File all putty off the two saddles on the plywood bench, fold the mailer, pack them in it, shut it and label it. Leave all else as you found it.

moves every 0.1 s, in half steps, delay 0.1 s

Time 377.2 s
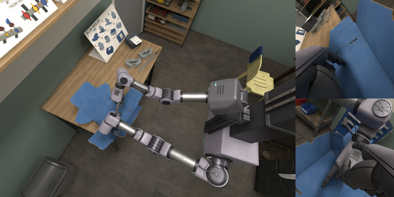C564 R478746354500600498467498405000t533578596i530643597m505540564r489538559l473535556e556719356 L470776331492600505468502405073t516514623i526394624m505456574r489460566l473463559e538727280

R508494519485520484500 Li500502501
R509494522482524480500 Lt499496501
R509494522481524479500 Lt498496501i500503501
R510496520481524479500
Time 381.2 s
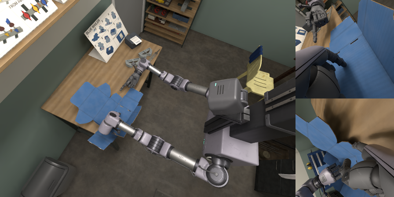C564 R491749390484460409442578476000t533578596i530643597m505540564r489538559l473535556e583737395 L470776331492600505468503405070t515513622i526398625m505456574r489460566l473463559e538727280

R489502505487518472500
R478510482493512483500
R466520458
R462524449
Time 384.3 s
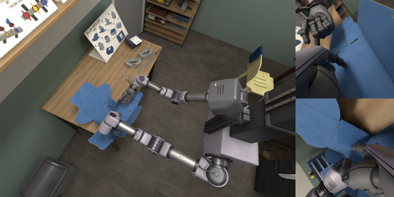C564 R479749356470458415451584476000t533578596i530641600m505540564r489538559l473535556e585753372 L470776331492600505468503405069t515512623i525399625m505456574r489460566l473463559e538727280

R549468537
R546474549i501504493
R543474554i500500499
R540476550i500497504
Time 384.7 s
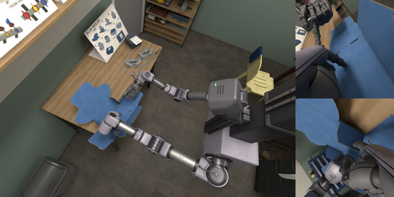C564 R488742365469458415452584476000t533578596i531647591m505540564r489538559l473535556e591756379 L470776331492600505468503405069t515512623i525399625m505456574r489460566l473463559e538727280

R526486532
R511498509i500497504
hold
Lt499496500
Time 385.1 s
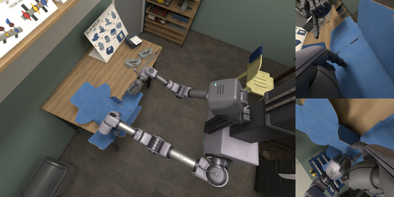C564 R493740370469458415452584476000t533578596i530643596m505540564r489538559l473535556e596755385 L470776331492600505468503405069t515512623i525399626m505456574r489460566l473463559e538727280

hold
hold
Lt500495501
hold
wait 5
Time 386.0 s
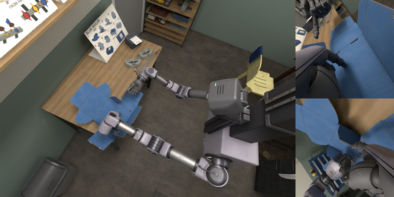C564 R493740370470458415452584476000t533578596i530643597m505540564r489538559l473535556e596755385 L470776331492600505468503405069t515512622i525399625m505456574r489460566l473463559e538727280

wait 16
R542510500496490501500
R584520500494482502500
R603520511496484499500
R603514521
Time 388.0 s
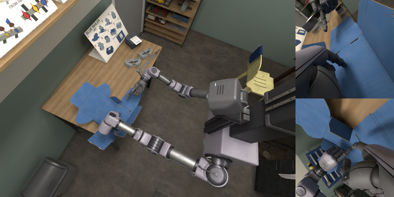C564 R504742370476456414453583470000t533578596i530643597m505540564r489538559l473535556e603757389 L470776331492600505468502405068t515512622i525399626m505456574r489460566l473463559e538727280

R605514523500500500500
R602522511499504504500 Lt499496501
R588540486498502513500
R571558464495500525500
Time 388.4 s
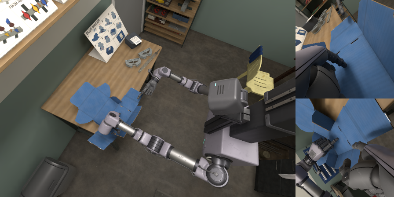C564 R526746373477455414451582470000t533578596i530643597m505540564r489538559l473535556e627758400 L470776331492600505468503405069t515512622i525400626m505456574r489460566l473463559e538727280

R554568450491498532500
R540564444491496532500
R510544443494496521500
R481520449
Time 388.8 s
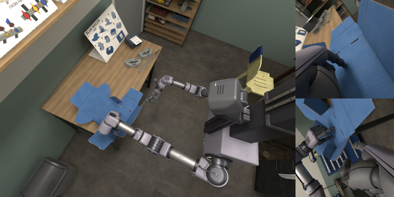C564 R536759362489446417435568465000t533578596i530643597m505540564r489538559l473535556e640763392 L470776331492600506468503405068t515512623i525400626m505456574r489460566l473463559e538727280

R480508468
hold
hold
hold
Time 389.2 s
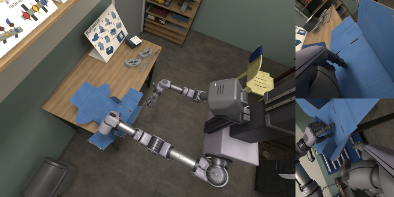C564 R533761357490446417435567464000t533578596i530643597m505540564r489538559l473535556e636768385 L470776331492600505468503405068t515511623i525400626m505456574r489460566l473463559e538727280

R502500499
hold
hold
R504498499
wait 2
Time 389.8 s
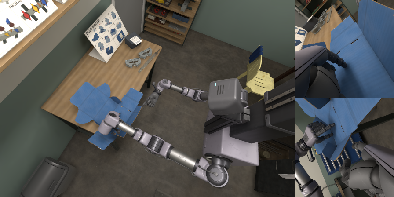C564 R533760357490446417435567464000t533578596i530643597m505540564r489538559l473535556e636767385 L470776331492600505468503405068t515511623i525400626m505456574r489460566l473463559e538727280

R502502499
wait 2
R488488516502494499500
R474474531502490501500
R461466531502488501500
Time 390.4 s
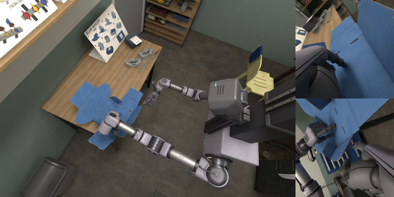C564 R531759359492446416436567463000t533578596i530643597m505540564r489538559l473535556e634767386 L470776331492600505468503405067t515511623i525400626m505456574r489460566l473463559e538727280

R457468517502486501500
R451470504502486501500
R449474490501486502500i500499503
R453482475501486504500i500497505
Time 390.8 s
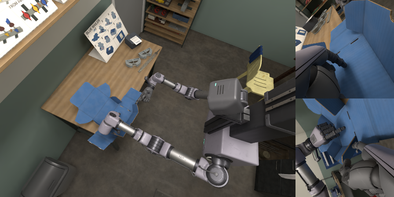C564 R521752362501448415440568458000t533578596i530643596m505540564r489538559l473535556e618763388 L470776331492600505468503405068t515511623i525400626m505456574r489460566l473463559e538727280

R457488463503486503500
R467498454503484503500
R478510448501484502500i500503496 Lt500497500
R494520445501486502500i501505494
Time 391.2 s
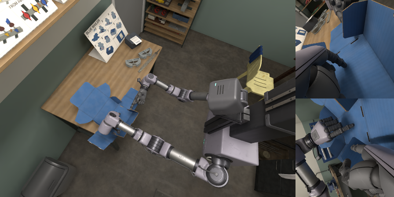C564 R513750354512449415444567452000t533578596i530640601m505540564r489538559l473535556e602761381 L470776331492600505468503405068t515511623i525400626m505456574r489460566l473463559e538727280

R506524457502488501500
R506504498500498500500i501505494 Lt500496501
R501482539499510498500i501504493
R510478562499510498500i501504493
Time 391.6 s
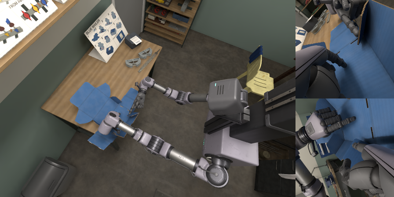C564 R513752350516449415445567449000t533578596i531646594m505540564r489538559l473535556e598761376 L470776331492600505468503405068t515512622i525400626m505456574r489460566l473463559e538727280

R520484565i501504493 Lt500496501
R523486564500502500500i500502497
R524488560i500500501
R517494537
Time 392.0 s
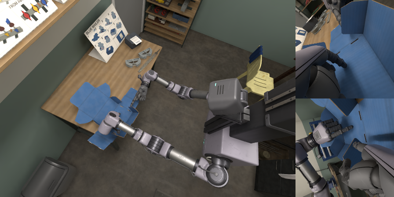C564 R516748364513450415444567452001t533578596i531647592m505540564r489538559l473535556e602758386 L470776331492600506468503405068t515512623i525401626m505456574r489460566l473463559e538727280

Ri500498502
Ri500497504
hold
hold
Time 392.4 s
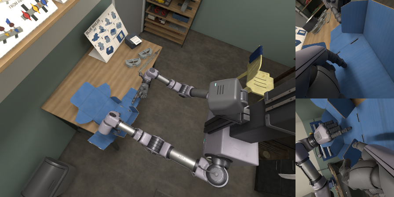C564 R517747367513449415444567452000t533578596i530645596m505540564r489538559l473535556e604757389 L470776331492600506468503405068t515511623i525400626m505456574r489460566l473463559e538727280

hold
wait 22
R535510525497502509500
R568522546494504516500
R587532545493506519500
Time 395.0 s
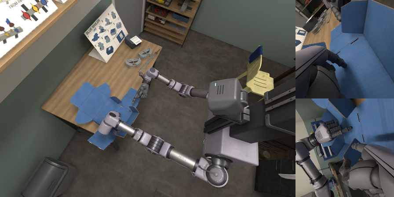C564 R520748369514449415441565451000t533578596i530643597m505540564r489538559l473535556e606757391 L469776331492600505468503405067t516511623i525401626m505456574r489460566l473463559e538727280

R588540530493508517500
R576556504491510513500
R560572484488512510500
R530584476486516508500
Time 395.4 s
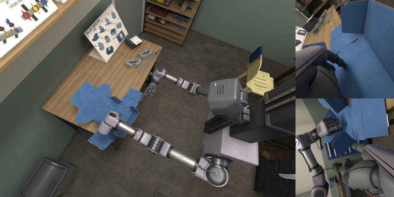C564 R537757375515447417431554453000t533578596i530643597m505540564r489538559l473535556e625759397 L470776331492600506468503405067t515511623i525401626m505456574r489460566l473463559e538727280

R499588482486522508500
R470580499487526512500
R453562512491528513500
R459528502496518507500
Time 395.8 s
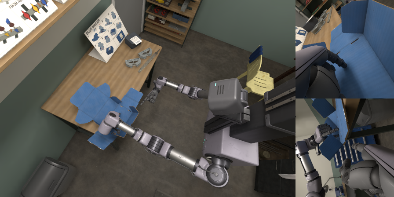C564 R538775373507439421420544459000t533578596i530643597m505540564r489538559l473535556e625765389 L470776331492600506468503405067t515511623i525401626m505456574r489460566l473463559e538727280

R474498483
R482486474
R484484474
R491490484
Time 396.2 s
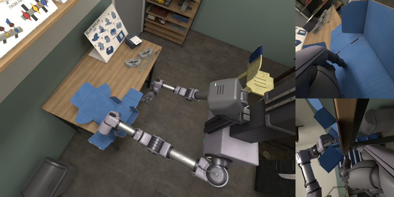C564 R530777371503437422415540465000t533578596i530643597m505540564r489538559l473535556e619765385 L470776331492600506468503405067t515511623i525401626m505456574r489460566l473463559e538727280

hold
hold
hold
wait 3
R505474503504498501500
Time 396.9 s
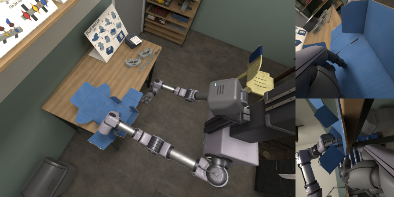C564 R529775369503438422415540465000t533578596i530643597m505540564r489538559l473535556e619766384 L470776331492600506468503405067t515511623i525401626m505456574r489460566l473463559e538727280

R506448505509496502500
R502438501511496501500
R494440493509496502500i500501498
R485442484509496502500i500503495
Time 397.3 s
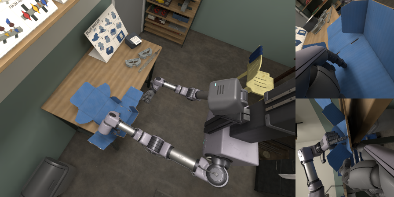C564 R529766369505442419416542465000t533578596i530644596m505540564r489538559l473535556e623765387 L470776331492600506468503405067t515511623i525401626m505456574r489460566l473463559e538727280

R475446478511494501500i501504494
R467452472515490500500i500501498
R462460470516488497500i500496504
R458466465518484497500i499492510
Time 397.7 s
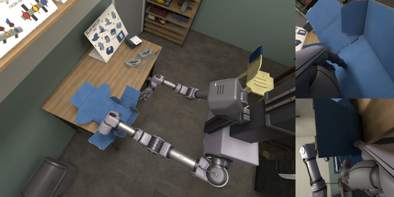C564 R524755365509449414418545465001t533578596i531647591m505540564r489538559l473535556e619764387 L470776331492600506468503405067t515511623i525401626m505456574r489460566l473463559e538727280

R457478461518482497500i499492510
R459490454518482497500
R470498457515482495500i499495506
R500500492502496499500i500499501
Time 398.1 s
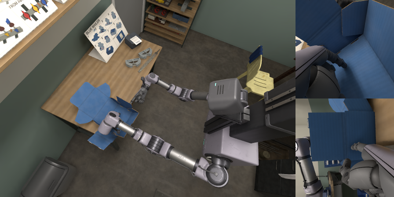C564 R514750356518461410424553462000t533578596i530640601m505540564r489538559l473535556e603761382 L470776331492600506468503405067t515511623i525401626m505456574r489460566l473463559e538727280

R530502529489510503500i500503497
R547504551487512504500i501508490
R547502559490508503500i501509489
R541502561i501507490
